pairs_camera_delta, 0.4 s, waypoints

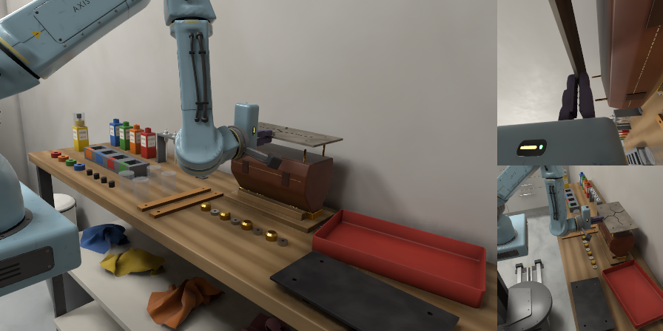R 39 -63 775, 67 -17 73, -6 96 29, 4. Base. Camera 350, 5 -96 -28

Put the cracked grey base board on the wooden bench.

position x=-40 y=+45 z=-114 rotation rx=+1.4 ry=+0.5 rz=-1.0 grip=-4 | base forward=+0 left=+0 turn_left=+0.0
